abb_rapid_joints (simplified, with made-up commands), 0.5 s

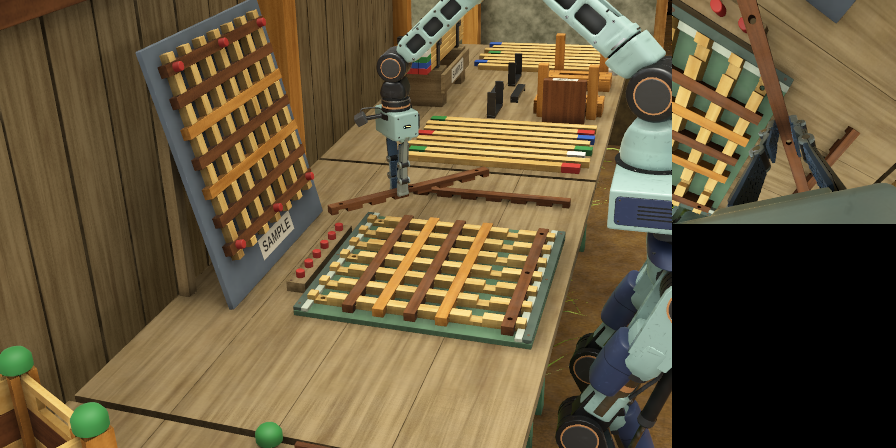R joints 16 46 13 90 -13 46 -43, 575 -66 87, -1 0 -100, 72 -70 0, 21. Torso joints 384. Base. Camera 7 1740 873, 34 -84 -42, -94 -35 -6
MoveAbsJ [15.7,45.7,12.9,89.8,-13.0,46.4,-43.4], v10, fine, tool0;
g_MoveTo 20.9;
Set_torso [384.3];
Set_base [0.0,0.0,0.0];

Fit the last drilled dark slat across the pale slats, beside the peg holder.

MoveAbsJ [6.7,47.3,17.8,87.7,-17.8,47.9,-49.7], v300, fine, tool0;
g_MoveTo 11.2;
Set_base [0.0,0.1,0.0];
